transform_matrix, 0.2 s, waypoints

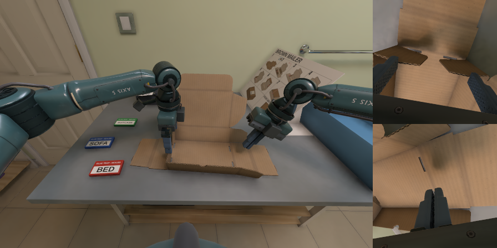R 455 -204 68, 2 39 -92, -18 -90 -39, 2. L 477 50 81, 2 0 -100, 100 -8 2, 107. Base. Head 0 38. Camera 113 0 416, 79 0 -61, 0 -100 0
right matrix: 0.984 -0.176 0.018 0.455 -0.169 -0.905 0.391 -0.204 -0.053 -0.388 -0.920 0.068; gripper: 0.002
left matrix: 0.085 0.996 0.015 0.477 0.996 -0.085 0.000 0.050 0.001 0.015 -1.000 0.081; gripper: 0.107
base: 0.000 0.000 0.000
head: 0.000 0.658

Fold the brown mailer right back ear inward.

right matrix: 0.966 -0.256 0.029 0.462 -0.237 -0.838 0.491 -0.231 -0.102 -0.481 -0.871 0.059; gripper: 0.000
left matrix: 0.087 0.996 -0.003 0.476 0.996 -0.087 0.007 0.052 0.007 -0.004 -1.000 0.060; gripper: 0.108
